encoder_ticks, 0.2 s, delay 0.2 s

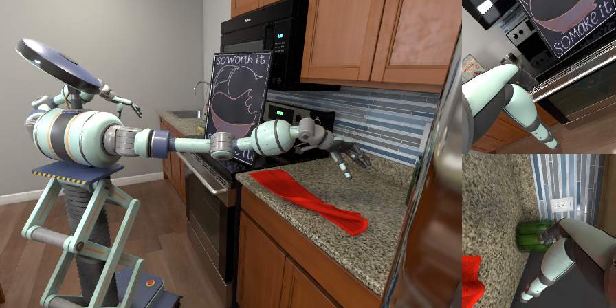R joints 78 65 61 43 -25 -55 -84, 184 -1030 1084, -30 -67 -68, 83 -53 16, 96, tips 15 -9 124, 24 102 126, 6 105 126, -10 40 66. L joints 103 54 -70 127 -94 71 -141, 457 108 1116, 13 -11 -99, -76 63 -17, 96, tips 15 12 123, 21 -106 124, 4 -106 125, -13 -107 122. Torso joints 333. Camera -691 -866 1388, 90 29 -32, 32 -95 3
2939,2791,2744,2536,1759,1421,1095,96,15,-9,124,24,102,126,6,105,126,-10,40,66,3215,2661,1250,3491,974,2858,439,96,15,12,123,21,-106,124,4,-106,125,-13,-107,122,333

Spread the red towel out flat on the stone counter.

2932,2760,2822,2588,1732,1454,1229,68,15,8,124,24,87,125,6,89,125,-10,40,66,3215,2661,1250,3491,974,2858,439,96,15,12,123,21,-106,124,4,-106,125,-13,-107,122,333
